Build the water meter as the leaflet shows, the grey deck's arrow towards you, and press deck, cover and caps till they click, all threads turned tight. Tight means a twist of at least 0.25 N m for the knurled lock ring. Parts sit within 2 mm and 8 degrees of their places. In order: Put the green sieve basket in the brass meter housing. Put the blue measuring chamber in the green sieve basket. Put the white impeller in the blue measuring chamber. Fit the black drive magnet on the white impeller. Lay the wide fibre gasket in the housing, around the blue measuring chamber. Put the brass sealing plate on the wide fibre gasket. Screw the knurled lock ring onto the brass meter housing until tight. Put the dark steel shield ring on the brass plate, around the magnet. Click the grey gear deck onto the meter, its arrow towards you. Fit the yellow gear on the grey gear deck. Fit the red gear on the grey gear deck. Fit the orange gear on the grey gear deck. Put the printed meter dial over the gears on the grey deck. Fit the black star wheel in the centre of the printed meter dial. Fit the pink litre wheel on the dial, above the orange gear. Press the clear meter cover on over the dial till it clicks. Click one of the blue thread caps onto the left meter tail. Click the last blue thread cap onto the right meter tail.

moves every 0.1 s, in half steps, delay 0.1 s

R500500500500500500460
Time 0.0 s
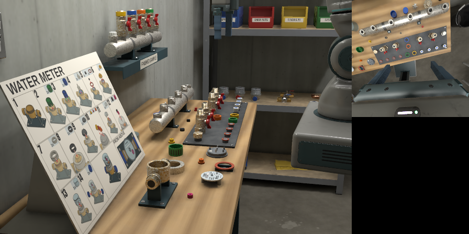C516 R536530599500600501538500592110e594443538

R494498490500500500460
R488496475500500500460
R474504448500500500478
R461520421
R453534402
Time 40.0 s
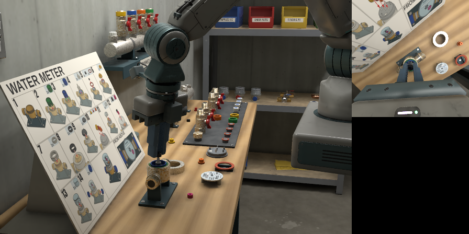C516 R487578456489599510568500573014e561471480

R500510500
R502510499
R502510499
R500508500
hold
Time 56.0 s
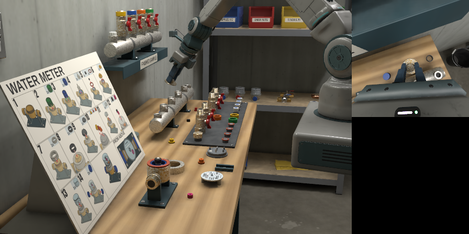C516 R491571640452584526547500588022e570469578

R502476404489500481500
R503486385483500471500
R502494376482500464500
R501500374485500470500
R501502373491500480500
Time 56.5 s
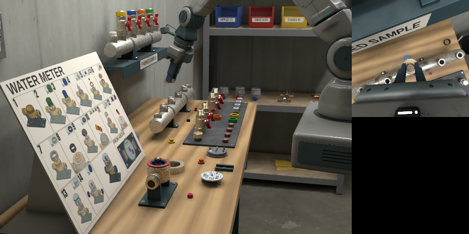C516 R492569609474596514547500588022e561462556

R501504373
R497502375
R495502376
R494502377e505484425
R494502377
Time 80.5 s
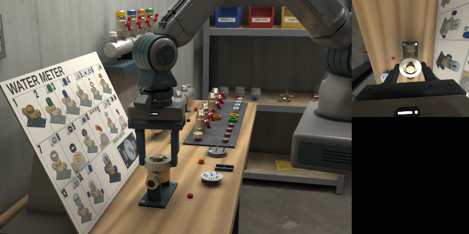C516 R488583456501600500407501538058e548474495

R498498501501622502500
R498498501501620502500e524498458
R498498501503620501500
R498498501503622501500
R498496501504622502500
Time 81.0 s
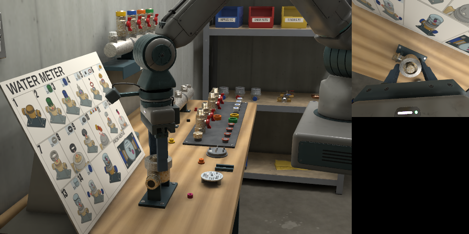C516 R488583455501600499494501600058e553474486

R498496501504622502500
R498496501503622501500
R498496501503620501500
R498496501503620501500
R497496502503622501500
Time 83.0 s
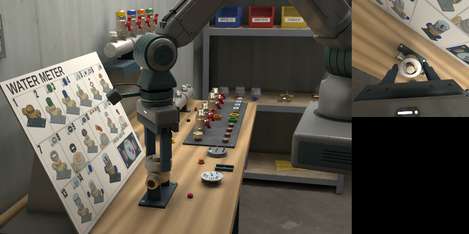C516 R488583456500600500430500571068e550473491

R503500501499384498500
R502500499500384500500
R498500501500384500500
R500500500499384498500
R502500499499384498500
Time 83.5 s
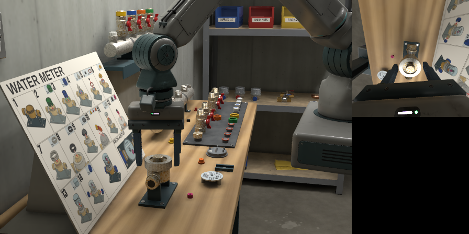C516 R488583455500600500402500483068e545474499

R501500502499384498500
R501500502497384499500
R500500500497384499500
R502500499500386500500
R502500499500386500500
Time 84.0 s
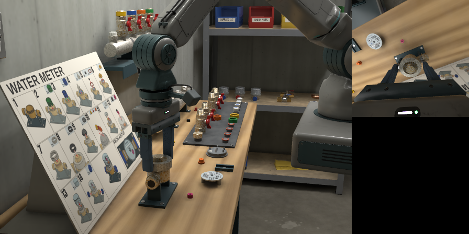C516 R488583456500600501468501405068e540477509

R500500500499384498500
R498500501499392498500e484516525
R500500500497432499500
R502500499500474500500
R501500502500496500500
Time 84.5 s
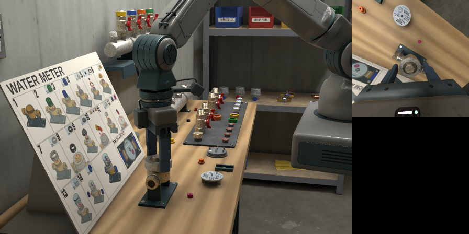C516 R488583456500600501541501409068e537480514

hold
R500500500500510500483
R500500500500548500500
R500500500500590500500
R500500500501610502500
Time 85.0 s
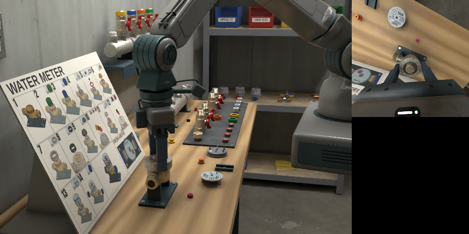C516 R488583456500600500507500400057e538479512

R500500500501614502500
R500500500503614501500
R500500500503614501500
R500498500503614501500
R500498500502614499500
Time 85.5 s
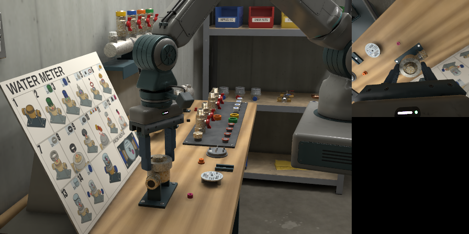C516 R488583456500600500417500444057e543475503

R500498500502616499500
R500498500502616499500
R500498500503614501500
R500498500501614502500e522496462
R498498501501614502500
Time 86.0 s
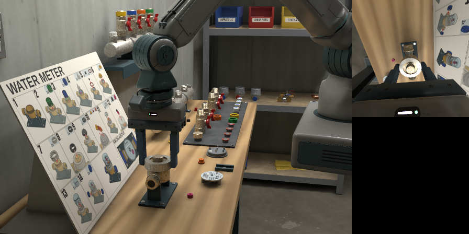C516 R488583455501600500416501555057e548474494

R498498501501614502500
R498498501501614502500
R498498501503614501500
R498498501503614501500
R498498501504614502500
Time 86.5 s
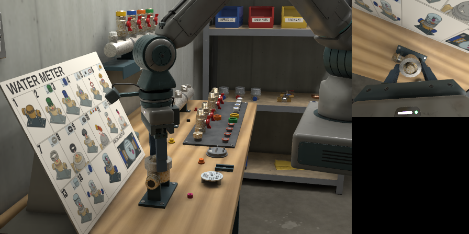C516 R488583455501600499496501600057e553474486

R498498501504614502500
R498498501503614501500
R498498501503616501500e522510457
R498498501503608501500
R498496501503576501500
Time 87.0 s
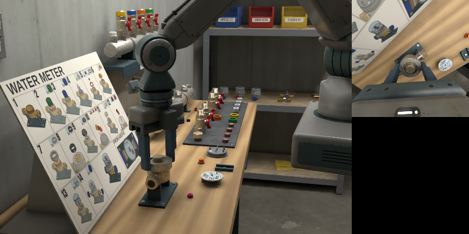C516 R488583455500600500584500554057e558475477

R498496501502542499500
R498496501502526499500
R500500500500498500500
R500500500498490501504
R501500502500492500500
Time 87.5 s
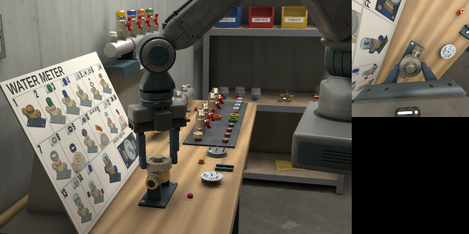C516 R488583455500600499592500539057e559476476

hold
hold
R499500503500510500500
R499500503500522500500
R499500503500522500500
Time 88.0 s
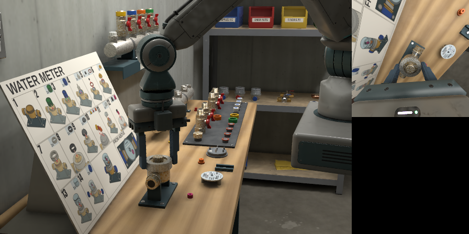C516 R488583455500600500594500534058e559476475

hold
hold
R502500499500502500510
hold
hold
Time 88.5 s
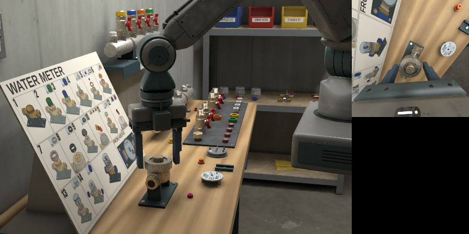C516 R488583455500600500596500530068e559476475

R500500500
hold
hold
R499486503
R499474510
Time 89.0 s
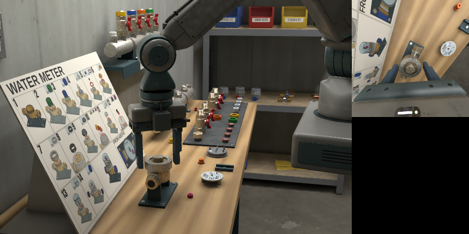C516 R488582456500600500596500529068e560476475

R496464541
R494460577502500499473
R495462607502496499500
R496466618503492501500
R499472623504490502500
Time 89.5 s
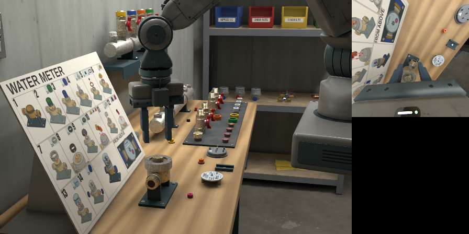C516 R487573477500600501595500532041e561467486

R503478625505488501500
R508486627505488501500
R513492626504486500500
R513496626505486501500e502482547
R513496626505486501500e501484546
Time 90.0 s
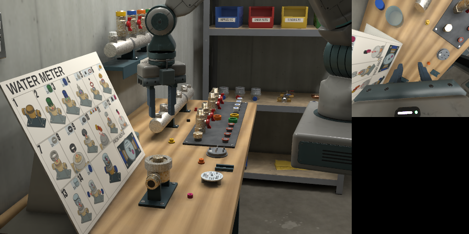C516 R489569514497600506590500544041e562460500

R515496625505486501500e500486548
R515496625506484503500e499488551
R513496626505484504500e499490551
R513498626505484504500e496492553
R513498626506484503500
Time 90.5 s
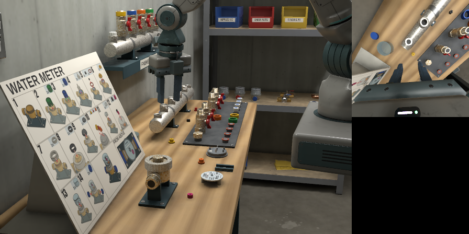C516 R492569544494599509583500556041e562457514

R512498625506482503500
R509500624505482504500
R507502625505484504500
R507504628505484504500
R506504626505484504500
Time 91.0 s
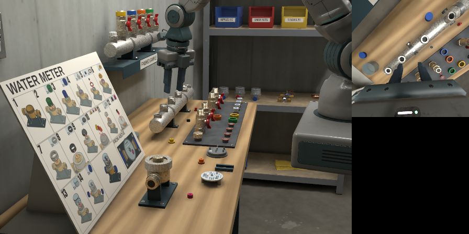C516 R495569582488599512572500569041e559457531

R506506626505484504500
R503506625506482506500
R503506625506484506500
R504506627505484504500
R505506624505484504500
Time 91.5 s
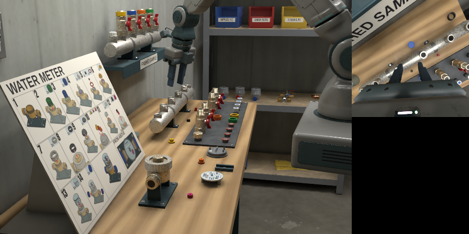C516 R496570612483597514562500579041e557463552

R505506624503486505500
R505506624503486505500
R503508625503486505500
R503508625503488505500
R502512624503490505500e498568580
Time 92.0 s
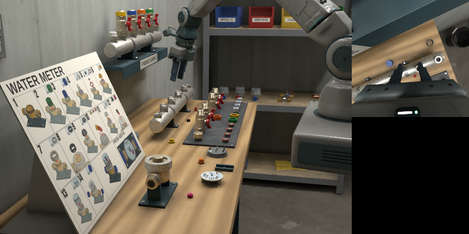C516 R497572646477596514551500586041e558476575

R493532615502490503500
R484556600502492503500
R474572568502496503500
R473574537
R476556511
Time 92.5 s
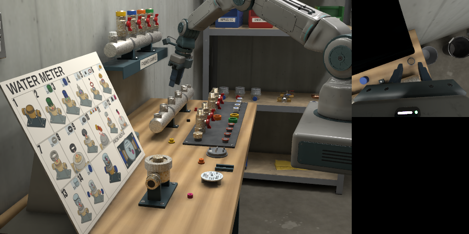C516 R492588669474596513546500589041e554500592

R486536504
R494516501
R497508499
hold
hold
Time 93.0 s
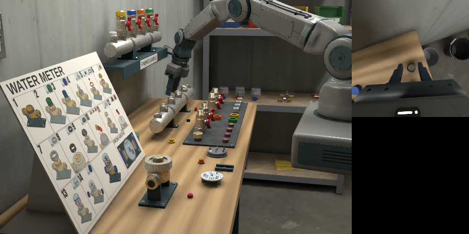C516 R491592669474595514546500589041e553504593

R500500500
hold
hold
hold
R506502499
